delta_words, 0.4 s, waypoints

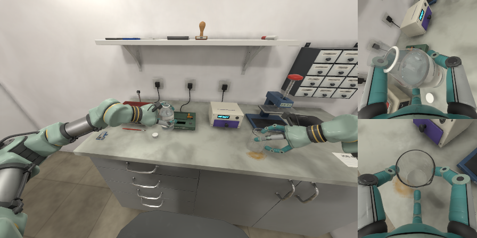R 387 384 395, -50 68 53, 87 37 34, 73, tips 0 -51 146, 38 21 147, -34 20 146. L -39 302 463, 75 40 52, 49 18 -85, 56, tips 0 32 150, 29 -18 148, -33 -24 148. Camera 449, 0 56 83, 100 0 0

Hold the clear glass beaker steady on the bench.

R right 0 tipaway 0 close 19t500509499i491493498m507496498 L right 123 up 15 away 9 tipaway 9 cw 9 tipleft 9 close 15t500485496i496505500m508510498
